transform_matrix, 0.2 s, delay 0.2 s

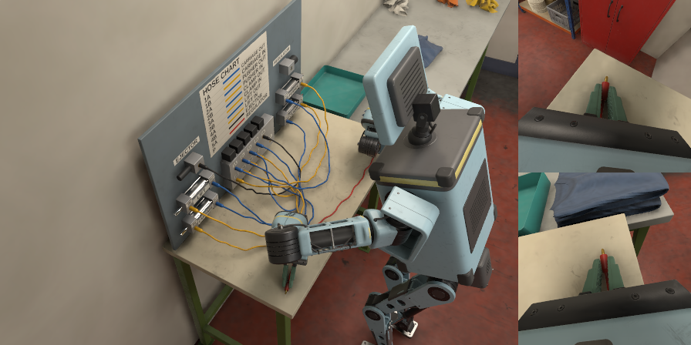R 314 -372 15, 4 -76 -64, -100 -5 0, 12. L 319 415 15, -24 72 -64, 95 32 0, 12. Base. Camera -133 1167 1489, 40 -56 -72, -85 -53 -6
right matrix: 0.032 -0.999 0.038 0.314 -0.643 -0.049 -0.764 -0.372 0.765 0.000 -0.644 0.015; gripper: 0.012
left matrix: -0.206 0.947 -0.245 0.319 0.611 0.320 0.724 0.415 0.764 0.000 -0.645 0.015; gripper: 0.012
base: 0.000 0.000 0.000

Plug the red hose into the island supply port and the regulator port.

right matrix: 0.038 -0.998 0.045 0.315 -0.643 -0.059 -0.764 -0.361 0.765 0.000 -0.644 0.039; gripper: 0.000
left matrix: -0.186 0.958 -0.216 0.329 0.624 0.285 0.728 0.393 0.759 0.000 -0.651 0.054; gripper: 0.000
